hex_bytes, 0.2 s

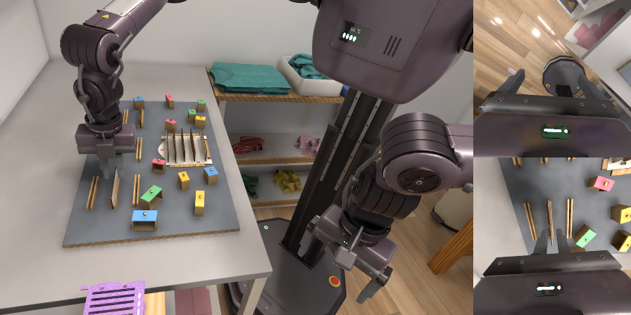R -222 477 501, 0 100 0, 98 0 22, 18. L 236 454 277, 0 100 0, -74 0 68, 110. Base. Camera 564, 9 62 78, 99 -14 0

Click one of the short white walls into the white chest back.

7DB7E580A800800800D61800800800800800800000800800800
